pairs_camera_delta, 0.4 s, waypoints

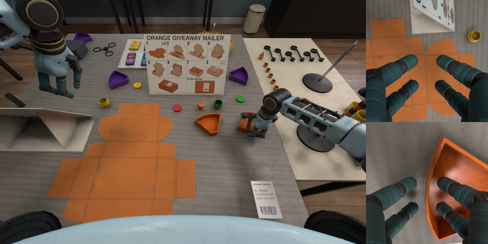R 328 42 724, 0 54 84, 11 -84 54, 24, tips 18 -20 131, 19 20 131, -19 20 131, -19 -20 131. L -336 -99 443, -34 49 80, 8 -84 54, 21, tips 19 19 131, 19 -19 131, -19 -19 131, -19 19 131. Base. Head 0 57. Camera 658, 0 -54 -84

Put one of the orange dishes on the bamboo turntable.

R: position x=+0 y=+0 z=+0 grip=-12 thumb thumb_x=+0 thumb_y=+8 thumb_z=+0 index index_x=+0 index_y=-6 index_z=+0 middle middle_x=+0 middle_y=-8 middle_z=+0 ring ring_x=+0 ring_y=+6 ring_z=+0 | L: position x=+0 y=+0 z=+0 grip=+2 thumb thumb_x=+0 thumb_y=+0 thumb_z=+1 index index_x=+0 index_y=+0 index_z=+0 middle middle_x=+0 middle_y=-1 middle_z=+0 ring ring_x=+0 ring_y=+1 ring_z=+0 | base forward=+0 left=+0 turn_left=+0.0 | head pan=-0.1 tilt=+0.0
